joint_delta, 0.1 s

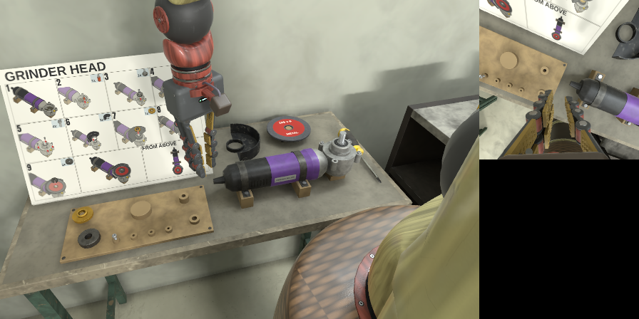R joints -19 3 40 108 -2 29 4, 448 139 937, 1 -1 -100, 28 -96 1, 20. Torso joints 262. Camera -31 256 1345, 71 -29 -64, -39 -92 -2

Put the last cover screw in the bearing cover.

R418532495467510508459500
